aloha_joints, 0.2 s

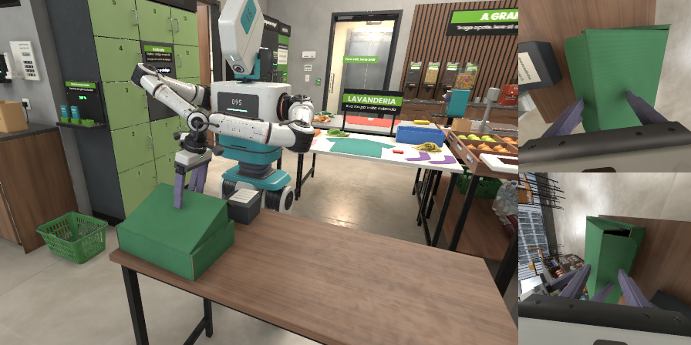R joints 113 17 -121 125 41 -61 30, 481 13 167, 67 28 -68, -71 -3 -71, 66. L joints 81 25 -74 85 83 -90 -26, 526 69 148, 6 -18 -98, 99 11 4, 102. Torso joints 407. Base. Camera 1123 663 558, -81 -46 -36, -50 87 2
[1.409, 0.437, -1.300, 1.481, 1.448, -1.570, -0.449, 0.80, 1.967, 0.298, -2.108, 2.174, 0.723, -1.059, 0.531, 0.51, 0.407, 0.000, 0.000, 0.000]

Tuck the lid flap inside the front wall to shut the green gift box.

[1.408, 0.438, -1.300, 1.483, 1.444, -1.567, -0.448, 0.79, 1.962, 0.297, -2.110, 2.168, 0.719, -1.057, 0.531, 0.51, 0.407, 0.000, 0.000, 0.001]
